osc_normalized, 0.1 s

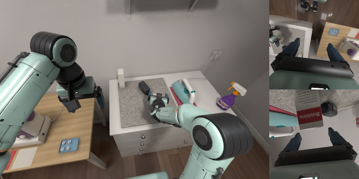R 472 -235 161, 84 -30 -44, 34 94 0, 94. L 281 122 400, 0 0 -100, 0 100 0, 94. Camera 32 -12 753, 65 -10 -76, -15 -99 0

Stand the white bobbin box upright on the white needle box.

[0.003, 0.000, -0.038, 0.000, 0.000, 0.000, -0.94, 0.000, 0.000, 0.000, 0.000, 0.000, 0.000, -1.00]
